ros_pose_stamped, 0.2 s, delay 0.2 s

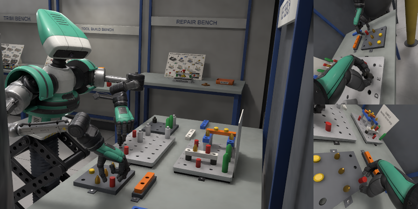R 552 -401 27, -1 0 -100, 79 61 -1, 32, tips 15 24 124, 24 71 125, 6 71 125, -10 40 66, -21 39 60. L 447 -106 49, 0 0 -100, -61 80 0, 17, tips 15 -30 124, 24 -62 125, 6 -63 125, -10 -42 56, -22 -42 51. Base. Camera 953 -1227 504, -29 93 -24, 95 30 4
right_pose: {position: {x: 0.5524, y: -0.4011, z: 0.0268}, orientation: {x: -0.442, y: -0.897, z: 0.002, w: 0.007}}
right_gripper: {position: 0.0321}
right_thumb: {thumb_x: 0.0147, thumb_y: 0.0235, thumb_z: 0.1241}
right_index: {index_x: 0.0238, index_y: 0.0707, index_z: 0.1253}
right_middle: {middle_x: 0.0059, middle_y: 0.0705, middle_z: 0.1250}
right_ring: {ring_x: -0.0097, ring_y: 0.0399, ring_z: 0.0660}
right_little: {little_x: -0.0213, little_y: 0.0392, little_z: 0.0597}
left_pose: {position: {x: 0.4474, y: -0.1065, z: 0.0489}, orientation: {x: -0.319, y: 0.948, z: 0.001, w: 0.002}}
left_gripper: {position: 0.0173}
left_thumb: {thumb_x: 0.0154, thumb_y: -0.0302, thumb_z: 0.1237}
left_index: {index_x: 0.0239, index_y: -0.0621, index_z: 0.1248}
left_middle: {middle_x: 0.0064, middle_y: -0.0628, middle_z: 0.1254}
left_ring: {ring_x: -0.0100, ring_y: -0.0424, ring_z: 0.0561}
left_little: {little_x: -0.0217, little_y: -0.0416, little_z: 0.0507}
base: {forward: 0.0000, left: 0.0000, turn_left: 0.000}

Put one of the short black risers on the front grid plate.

right_pose: {position: {x: 0.5524, y: -0.4014, z: 0.0265}, orientation: {x: -0.442, y: -0.897, z: 0.002, w: 0.007}}
right_gripper: {position: 0.0319}
right_thumb: {thumb_x: 0.0153, thumb_y: 0.0236, thumb_z: 0.1242}
right_index: {index_x: 0.0237, index_y: 0.0702, index_z: 0.1253}
right_middle: {middle_x: 0.0067, middle_y: 0.0701, middle_z: 0.1249}
right_ring: {ring_x: -0.0098, ring_y: 0.0401, ring_z: 0.0653}
right_little: {little_x: -0.0207, little_y: 0.0393, little_z: 0.0597}
left_pose: {position: {x: 0.4486, y: -0.1075, z: 0.0452}, orientation: {x: -0.318, y: 0.948, z: 0.000, w: 0.002}}
left_gripper: {position: 0.0026}
left_thumb: {thumb_x: 0.0164, thumb_y: -0.0452, thumb_z: 0.1189}
left_index: {index_x: 0.0227, index_y: -0.0561, index_z: 0.1230}
left_middle: {middle_x: 0.0056, middle_y: -0.0539, middle_z: 0.1220}
left_ring: {ring_x: -0.0101, ring_y: -0.0426, ring_z: 0.0559}
left_little: {little_x: -0.0210, little_y: -0.0408, little_z: 0.0513}
